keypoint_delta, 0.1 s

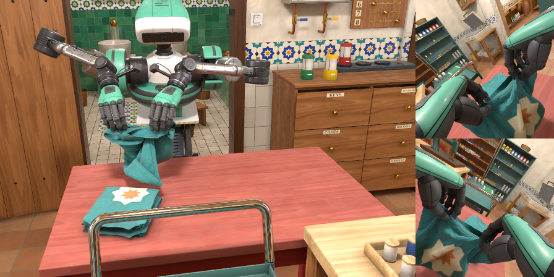R -276 429 1227, 21 96 -18, 15 -21 -97, 0, tips 15 47 121, 20 59 126, 5 57 125, -13 53 122, -28 55 109. L -169 430 1219, -23 96 -14, 30 21 93, 2, tips 17 -41 123, 22 -59 126, 4 -59 125, -13 -53 122, -28 -54 109. Base. Camera 644, -1 36 93, 100 1 0

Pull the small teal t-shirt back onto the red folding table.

R506475500502500494502499494t503521489i500483493m500493497r500500500l500501500 L506475501500500491503501499t502474487i499519492m500509496r500501500 B500500500
